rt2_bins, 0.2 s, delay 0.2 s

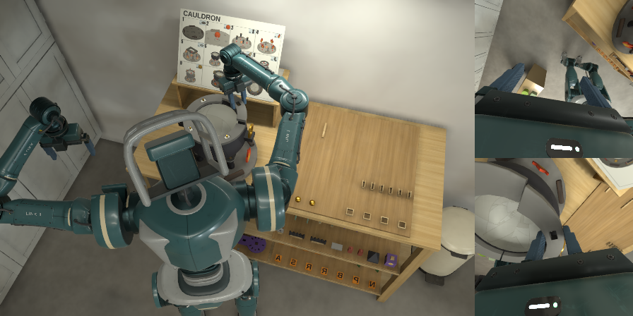R 545 -178 277, -20 -7 -98, 39 -92 -1, 36. L 299 363 403, 0 0 -100, 0 -100 0, 110. Base. Camera -483 -111 1469, 55 -3 -84, -10 -99 -4

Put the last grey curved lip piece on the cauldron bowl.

0 128 128 123 128 128 128 255 128 128 128 128 128 128 0 128 128 128
